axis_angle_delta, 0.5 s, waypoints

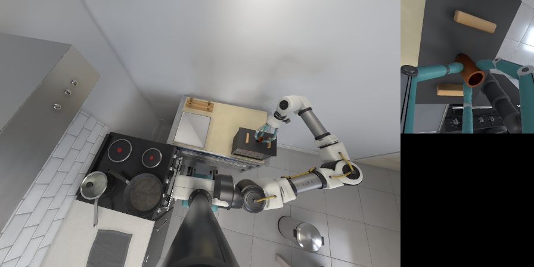R 378 -355 288, -31 10 -95, -90 28 32, 27, tips 0 -14 198, 19 12 199, -20 12 199. Camera 31 -4 1133, 36 6 -93, 14 -99 -1

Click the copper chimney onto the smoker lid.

position: 0.6 -0.1 -1.0; rotation: 0.30 0.96 0.00 9.5; gripper: 1.3; thumb: 0.0 0.7 -0.3; index: -2.9 -0.7 -1.1; middle: 2.9 -0.8 -1.1
